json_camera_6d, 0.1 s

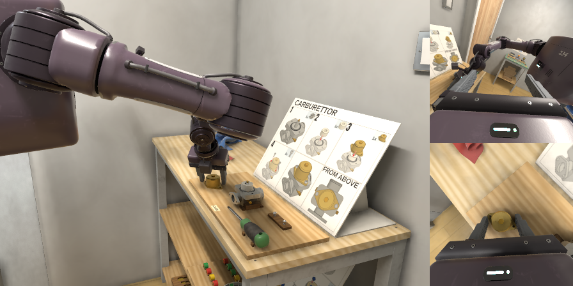R -6 111 1023, 13 70 70, 96 8 -26, 60. L -219 -186 997, 46 32 -83, -83 -19 -53, 110. Base. Camera 427, 1 -96 -28
{"right": {"position": [-0.006, 0.111, 1.023], "rotation": [0.241, -0.708, 0.664, 0.962, 0.084, -0.260], "gripper": 0.060}, "left": {"position": [-0.219, -0.186, 0.997], "rotation": [0.329, -0.929, -0.172, -0.826, -0.194, -0.529], "gripper": 0.110}, "base": [0.000, 0.000, 0.000]}

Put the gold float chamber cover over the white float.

{"right": {"position": [-0.006, 0.111, 1.023], "rotation": [0.241, -0.711, 0.661, 0.962, 0.085, -0.260], "gripper": 0.037}, "left": {"position": [-0.219, -0.186, 0.997], "rotation": [0.329, -0.928, -0.172, -0.826, -0.195, -0.530], "gripper": 0.110}, "base": [0.000, 0.000, 0.000]}
